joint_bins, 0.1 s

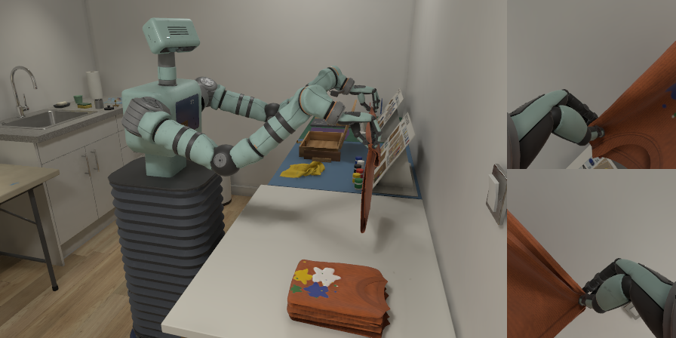R joints 67 21 0 70 33 -81 36, 729 -218 385, 45 0 -89, 89 -1 45, 0, tips 13 29 105, 18 41 105, 2 41 105. L joints 67 23 -4 68 36 -79 36, 734 221 385, 45 0 -89, -89 1 -45, 0, tips 13 -28 105, 18 -41 105, 4 -38 106. Torso joints 306. Base. Camera 707 -1239 690, -27 90 -35, 96 28 -3

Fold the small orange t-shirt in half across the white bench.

123 127 129 136 128 124 130 0 128 128 128 128 128 128 128 128 128 123 127 129 136 129 123 131 1 128 128 128 128 128 128 128 128 128 128 128 128 128
